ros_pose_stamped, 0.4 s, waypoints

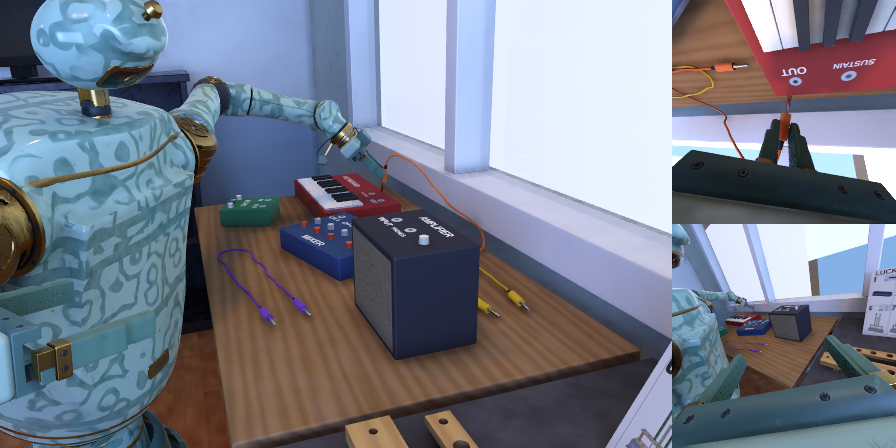R 323 -298 262, 37 92 -14, 93 -37 0, 110. L 395 741 132, 67 14 -73, -11 99 8, 13. Base. Camera 632 -658 471, -24 92 -32, 97 24 -5
right_pose: {position: {x: 0.3229, y: -0.2979, z: 0.2617}, orientation: {x: -0.624, y: -0.423, z: -0.544, w: 0.368}}
right_gripper: {position: 0.1100}
left_pose: {position: {x: 0.3954, y: 0.7406, z: 0.1320}, orientation: {x: -0.038, y: 0.928, z: 0.060, w: 0.365}}
left_gripper: {position: 0.0132}
base: {forward: 0.0000, left: 0.0000, turn_left: 0.000}

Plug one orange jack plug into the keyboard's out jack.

right_pose: {position: {x: 0.3231, y: -0.2977, z: 0.2618}, orientation: {x: -0.624, y: -0.423, z: -0.545, w: 0.368}}
left_pose: {position: {x: 0.3910, y: 0.7460, z: 0.1246}, orientation: {x: -0.095, y: 0.899, z: 0.044, w: 0.425}}
left_gripper: {position: 0.0000}
